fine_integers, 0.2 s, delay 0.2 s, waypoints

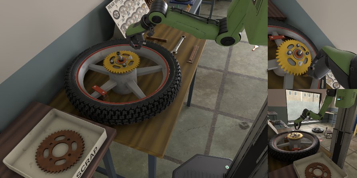R 488 -304 213, 0 -21 -98, 98 -19 4, 5, tips 16 32 124, 16 59 125, 6 45 62, -10 43 55. Base. Camera 287 535 777, 19 -69 -70, -98 -21 -6
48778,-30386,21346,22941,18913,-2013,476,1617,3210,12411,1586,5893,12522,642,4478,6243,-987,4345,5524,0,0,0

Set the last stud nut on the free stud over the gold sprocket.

51113,-27714,19301,22387,20049,-2194,0,1698,4329,12105,1749,4849,12226,635,4484,6329,-985,4348,5516,2,-1,7
